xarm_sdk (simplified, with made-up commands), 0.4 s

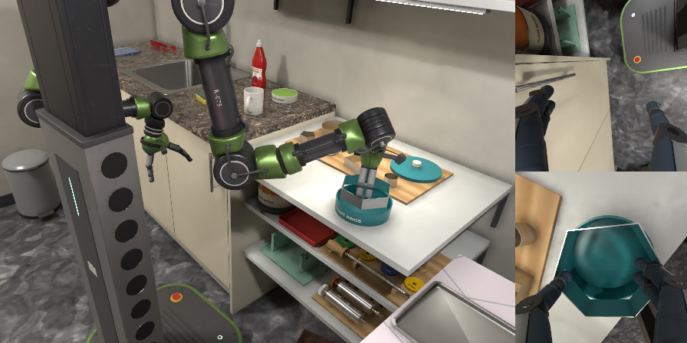R 436 -456 933, 7 3 -100, -91 -40 -8, 89, tips 0 -52 147, 12 55 148, -12 54 148. L 214 179 825, 34 -10 -94, -89 28 -35, 126, tips 0 75 145, 12 -74 147, -12 -74 147. Base. Camera -460 -886 1526, 63 59 -50, 70 -72 2
right.set_servo_cartesian([435.7, -455.8, 932.8, -175.4, 0.0, -66.1])
right.set_gripper_position(602)
right.move_thumb(0.0, -51.6, 147.3)
right.move_index(11.5, 55.4, 148.3)
right.move_middle(-11.5, 54.4, 148.2)
left.set_servo_cartesian([213.7, 179.1, 825.5, -159.4, 0.1, -107.1])
left.set_gripper_position(850)
left.move_thumb(0.0, 75.2, 145.4)
left.move_index(11.5, -74.1, 146.5)
left.move_middle(-11.5, -74.1, 146.5)
base.move(0.0, 0.0, 0.0)

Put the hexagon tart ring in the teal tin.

right.set_servo_cartesian([436.1, -456.1, 905.5, -175.3, -0.3, -66.1])
right.set_gripper_position(850)
right.move_thumb(0.0, -78.8, 140.2)
right.move_index(11.5, 73.6, 142.9)
right.move_middle(-11.5, 72.7, 143.1)
left.set_servo_cartesian([213.8, 179.2, 825.4, -159.4, 0.1, -107.1])
base.move(0.1, 0.0, 0.0)
